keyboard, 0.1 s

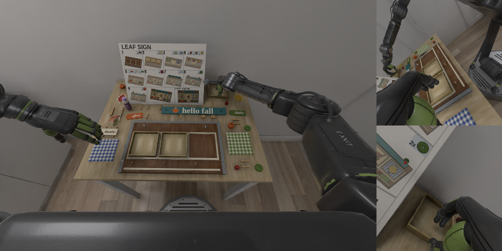R 175 559 609, 1 98 17, 8 -17 98, 28, tips 15 25 124, 23 69 125, 6 68 125, -10 40 66, -22 39 59. L -360 419 223, 0 100 0, -100 0 1, 96, tips 15 12 123, 21 -106 124, 4 -106 125, -13 -107 122, -28 -104 102. Base. Head 0 56. Camera 1408, 0 83 56, 100 0 0

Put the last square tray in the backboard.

R> d1 f5 s1 x1
